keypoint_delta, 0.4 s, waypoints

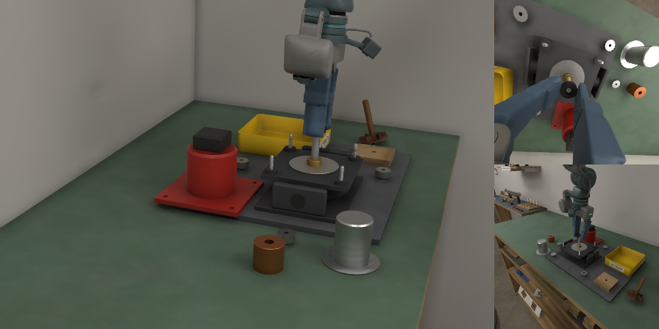R 119 361 1102, -4 99 -13, -32 -13 -94, 26. Camera 488, 1 36 93, 100 -4 0

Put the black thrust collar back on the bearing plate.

R499521500492497476509504525
